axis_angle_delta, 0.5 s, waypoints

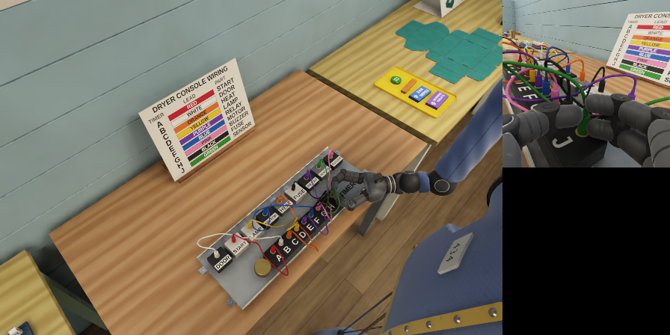R 385 -429 60, 83 54 -11, 55 -83 8, 2, tips 0 -15 159, 15 8 159, -15 11 161. Base. Camera 307 243 1031, 31 -52 -80, -87 -49 -2

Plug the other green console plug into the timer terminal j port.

position: -0.1 0.0 -0.8; rotation: -0.37 0.84 -0.40 0.1; gripper: 0.0; thumb: 0.0 1.4 -0.8; index: 0.0 -1.0 -0.5; middle: 0.0 -1.3 -0.7
base: 0.0 0.0 0.0
